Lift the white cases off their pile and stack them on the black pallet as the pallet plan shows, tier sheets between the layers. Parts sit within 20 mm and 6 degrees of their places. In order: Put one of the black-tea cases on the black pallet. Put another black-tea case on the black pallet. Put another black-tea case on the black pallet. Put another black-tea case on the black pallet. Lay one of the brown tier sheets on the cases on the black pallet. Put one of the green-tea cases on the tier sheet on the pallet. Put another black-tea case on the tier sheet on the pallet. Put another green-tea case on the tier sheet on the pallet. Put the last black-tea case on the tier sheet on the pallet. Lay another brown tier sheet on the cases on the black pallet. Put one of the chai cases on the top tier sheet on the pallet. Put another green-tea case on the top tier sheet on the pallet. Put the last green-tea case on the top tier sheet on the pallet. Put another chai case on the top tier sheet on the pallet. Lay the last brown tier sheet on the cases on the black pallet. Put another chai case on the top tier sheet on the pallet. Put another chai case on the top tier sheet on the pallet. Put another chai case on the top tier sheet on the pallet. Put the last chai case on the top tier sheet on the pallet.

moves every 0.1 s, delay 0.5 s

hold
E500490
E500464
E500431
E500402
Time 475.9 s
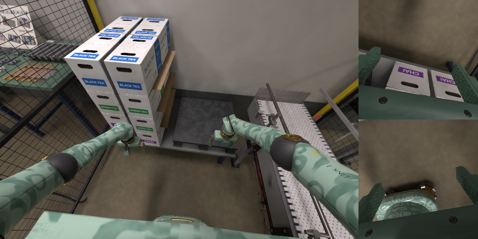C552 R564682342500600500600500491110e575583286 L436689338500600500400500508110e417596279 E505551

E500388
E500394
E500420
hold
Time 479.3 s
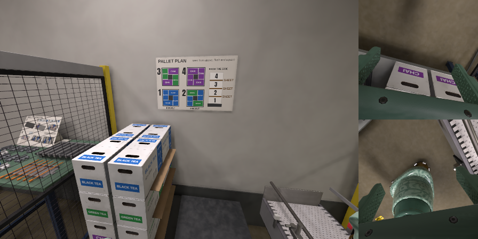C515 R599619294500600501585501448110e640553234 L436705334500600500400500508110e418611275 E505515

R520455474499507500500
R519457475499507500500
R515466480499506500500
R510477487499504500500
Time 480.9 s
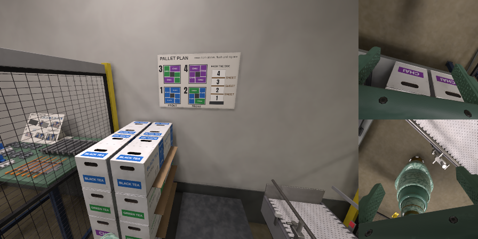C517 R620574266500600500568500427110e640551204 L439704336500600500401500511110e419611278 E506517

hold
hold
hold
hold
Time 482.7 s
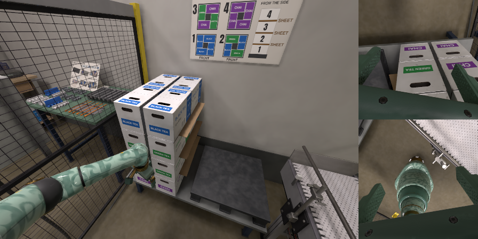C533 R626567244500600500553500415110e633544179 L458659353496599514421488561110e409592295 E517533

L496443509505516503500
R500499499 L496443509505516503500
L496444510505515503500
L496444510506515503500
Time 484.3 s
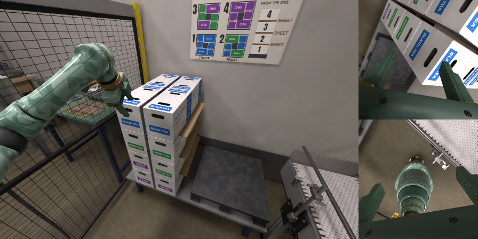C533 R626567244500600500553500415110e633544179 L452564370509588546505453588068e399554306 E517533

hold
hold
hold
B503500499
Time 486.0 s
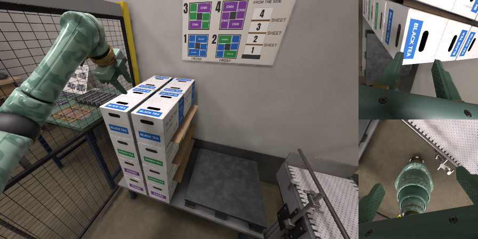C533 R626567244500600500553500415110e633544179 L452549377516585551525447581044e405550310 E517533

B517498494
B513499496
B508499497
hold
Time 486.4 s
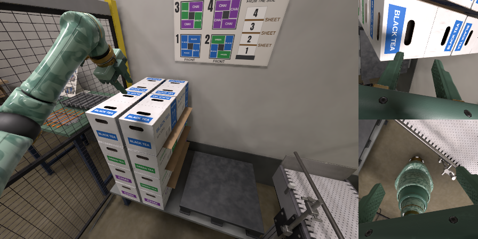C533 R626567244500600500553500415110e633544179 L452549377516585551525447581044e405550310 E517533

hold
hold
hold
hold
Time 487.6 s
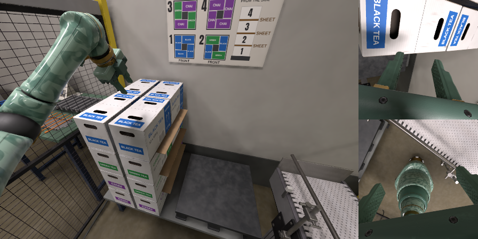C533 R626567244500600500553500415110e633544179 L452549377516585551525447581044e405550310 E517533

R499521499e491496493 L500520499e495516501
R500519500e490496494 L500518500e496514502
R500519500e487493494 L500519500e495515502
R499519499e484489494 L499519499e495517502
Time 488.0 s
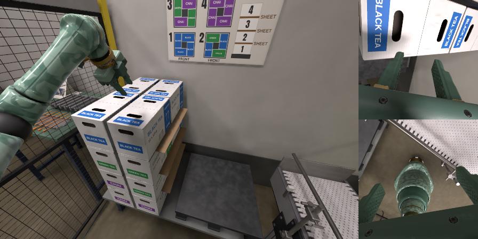C533 R625569243500600500553500415110e631539175 L451550376515585551525447581044e402548308 E517533

R499515498e481486495 L499514498e496514502
R500507498501500500500e481483496 Le497507501
Re488487498 L499499498
R500499499
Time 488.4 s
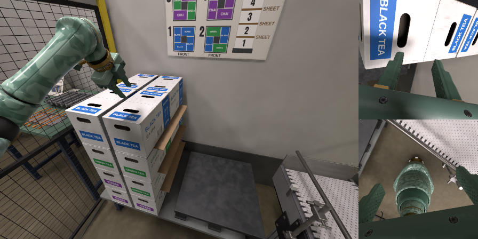C533 R625569240500600500553500415110e627528169 L451551373516585551525447581044e398546305 E517533

L500500499
hold
L500501501
L499504504
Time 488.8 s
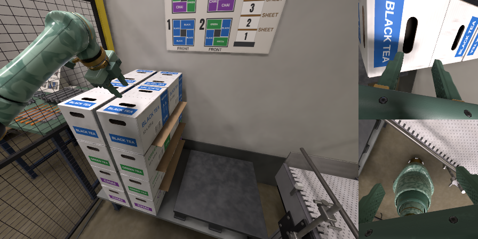C533 R623567236500600500553500415110e618514163 L449548369516585551525447581044e395543302 E517533

L498508509500499500500
L497514514
L497518518500498500500
L499518516
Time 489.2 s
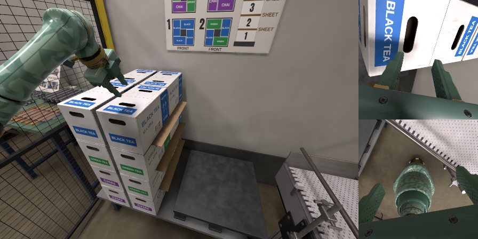C533 R623567236500600500553501415110e617513163 L449548369516585551525447581044e395542302 E517533

L501515511
L502509505
L501503501
hold
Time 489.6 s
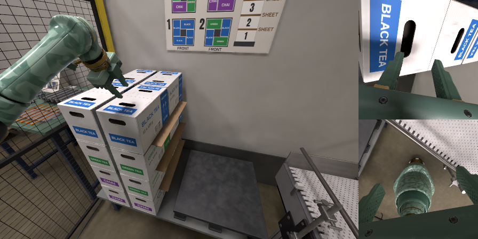C533 R623567236500600500553501415110e617513163 L448551372515585551524447581044e396544303 E517533

hold
L500504503
L501509506
L502512507
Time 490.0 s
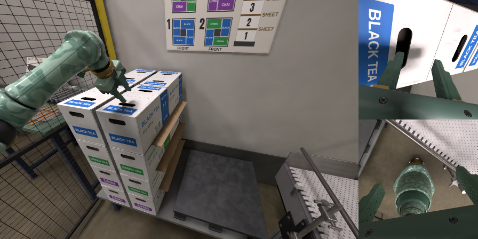C533 R623567236500600500553501415110e617513163 L449558377515585551523447582044e398547304 E517533

L502512507
L502510507
L502509507
L502509508
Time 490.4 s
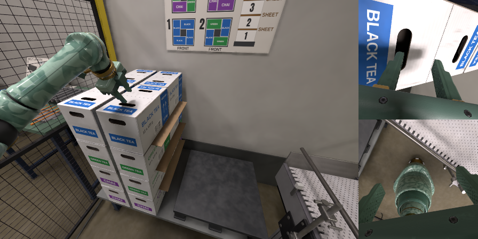C533 R623567236500600500553501415110e617513163 L449559378514585551523447582044e398548304 E517533

L502508508501500500500
L502508507504500499500
L502508506508500498500
L501508507513500496500
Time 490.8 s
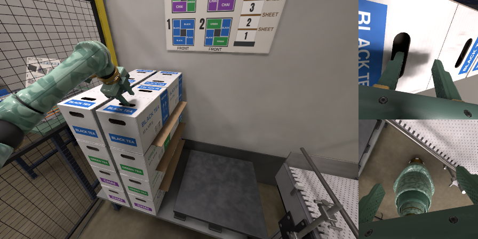C533 R623567236500600500553501415110e617513163 L450564382515585551523447582044e399550305 E517533

L501504505515500496496
L500499502515500496500
L501497500512500496496
L501498500507500498500
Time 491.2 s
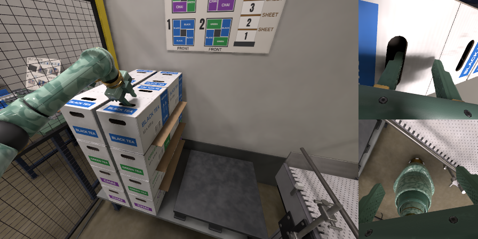C533 R623567236500600501553501415110e617513164 L451568385515583554522444580044e400552306 E517533

L501498501504500498496
L500498500503500498500
L500497500503500498496
hold
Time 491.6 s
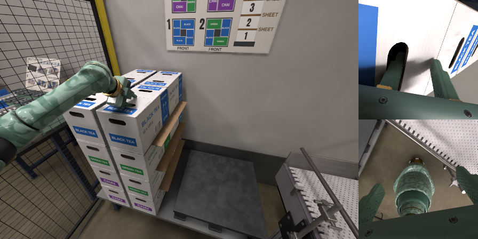C533 R623567236500600500553501415110e617513163 L451569387519570569519428567036e395557301 E517533

L500496500
L500491500
L500484499
L499474496
L498467491
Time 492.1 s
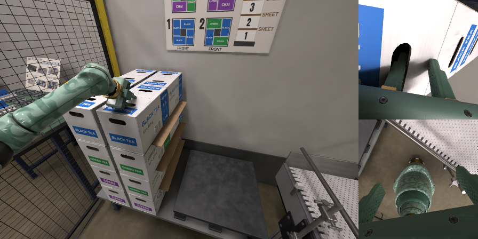C533 R623567236500600500553501415110e617513163 L451569386519568570519427566033e393558299 E517533

L500464485
L503463476506499498500
L511468465
L519475458506500498500
L526484455
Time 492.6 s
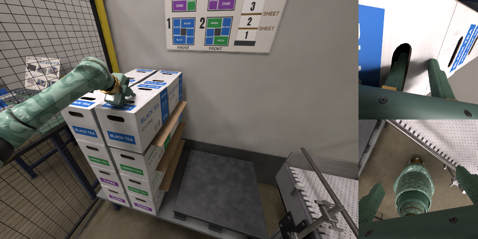C534 R623567235500600500553500415110e617513162 L451565385520570568519429568033e394556299 E517533

L528490455505501498500
L528497459504500498500
L526502465
L520503474505500498500
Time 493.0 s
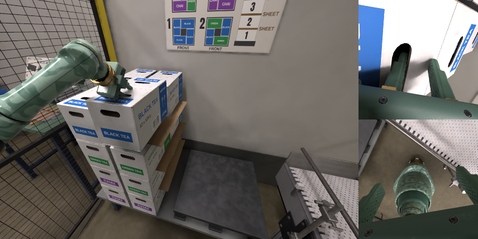C534 R623567235500600500553500415110e617513163 L452555376517570569518429568033e393551299 E517533

L513501483
L506497491
hold
L500493497504500499506
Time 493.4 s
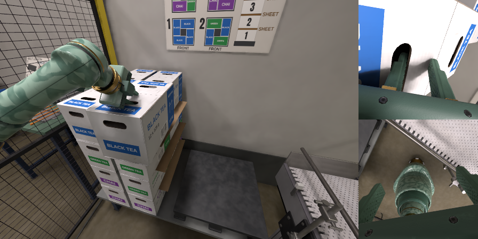C534 R623567236500600500553500415110e617513163 L464554357516570570516428568033e393549300 E517533

L499493498
hold
hold
hold
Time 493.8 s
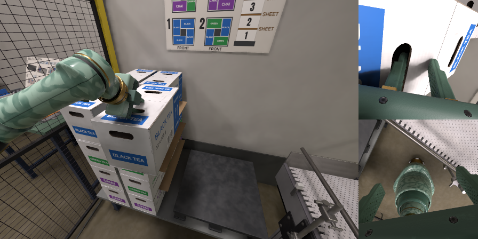C534 R623567236500600500553500415110e617513163 L469557351517569571515427567032e395549301 E517533

hold
hold
hold
L500493497
L501492496
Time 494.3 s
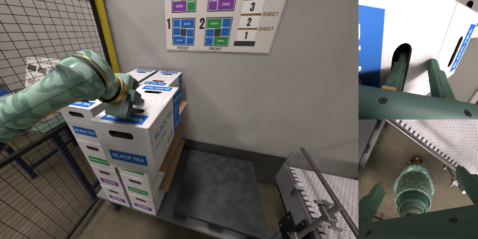C534 R623567236500600500553500415110e617513163 L469557352517569571515427567032e394549301 E517533

L501492496
hold
hold
hold
B501500498
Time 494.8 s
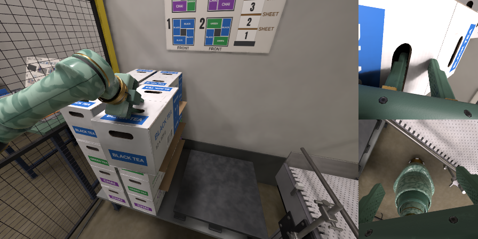C534 R623567236500600500553500415110e617513163 L469557351517569571515427567032e395549301 E517533

L500493497 B505498493
B509496486
B513495479
B517494472
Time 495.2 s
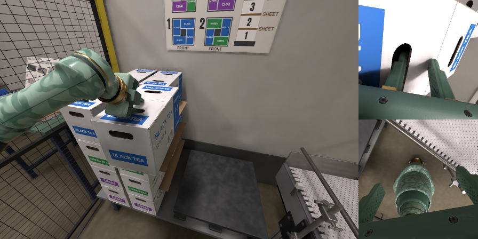C534 R623567236500600500553500415110e617513163 L469557351517569571515427567032e395549301 E517533

L501493498505500499500 B520492466
L500493498505500499500 B523491461
L501493497505500499500 B526489457
B528488454
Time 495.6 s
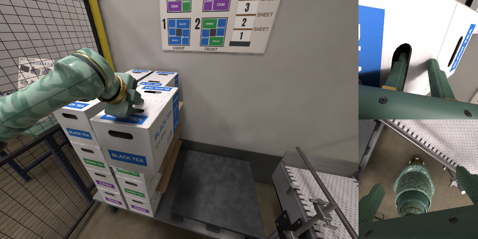C534 R623567236500600500553500415110e617513163 L469557351517569571516427567032e394549300 E517533

L501494498504500499500 B529488452
B530488451
L500493497505500499500 B530488451
B529488451
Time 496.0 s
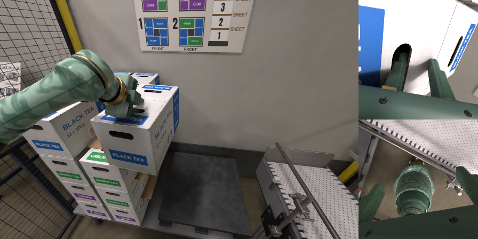C533 R623567236500600500553500415110e617513163 L469557351517567572515426566032e395549301 E517533

B528488453
B527489457
B524491462
B520492467
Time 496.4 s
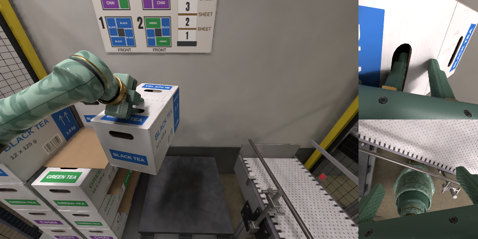C534 R623567236500600500553500415110e617513164 L469557351518567573515425565032e391549297 E517533

B517493472
L500493496504500500500 B513495478
L500493497 B509497486
B504498493
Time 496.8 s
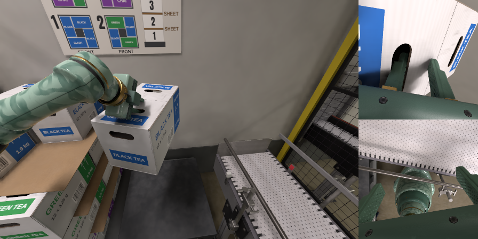C534 R623567236500600500553500415110e617513163 L469557351518566573515425565032e392549298 E517533

hold
hold
hold
L500494498504500498500
